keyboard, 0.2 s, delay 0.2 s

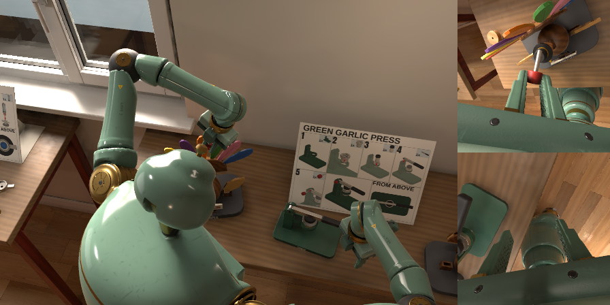R 306 1172 549, 1 100 0, 36 0 -93, 60. L -93 1036 839, -31 94 14, 71 33 -62, 18. Base. Camera 1350, -3 79 62, 100 3 0

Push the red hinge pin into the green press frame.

L> d31 f26 s26 i3 q2 l4 x18
